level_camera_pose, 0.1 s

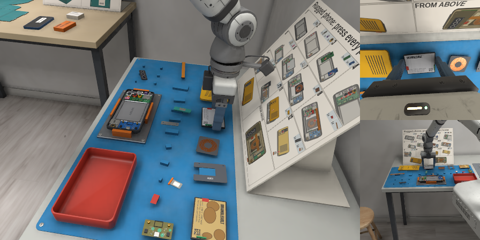R 113 385 494, 0 100 -1, -8 -1 -100, 75. Camera 407, 3 64 77, 100 -5 0
R528596373500600499492499400075

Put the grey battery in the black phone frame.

R528595373500600499492499400071
